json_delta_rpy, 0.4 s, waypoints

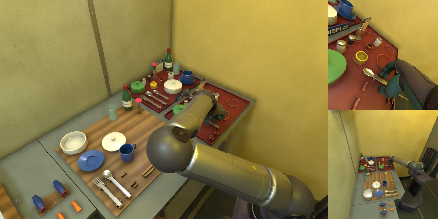R 326 -350 32, 0 -3 -100, -35 -94 3, 25, tips 15 26 125, 24 67 125, 6 67 125, -10 40 65, -22 40 59. Base. Camera 256 357 707, 29 -69 -67, -92 -40 1

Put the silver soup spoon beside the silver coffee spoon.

{"arm": {"position": {"x": 72.8, "y": 147.6, "z": 23.7}, "rotation": {"roll": 0.6, "pitch": -0.3, "yaw": 0.5}, "thumb": {"thumb_x": 0.0, "thumb_y": 0.1, "thumb_z": 0.0}, "index": {"index_x": 0.0, "index_y": -0.1, "index_z": 0.0}, "middle": {"middle_x": -0.1, "middle_y": 0.5, "middle_z": 0.1}, "ring": {"ring_x": 0.0, "ring_y": 0.0, "ring_z": 1.4}, "little": {"little_x": 0.2, "little_y": -0.3, "little_z": 0.2}}}
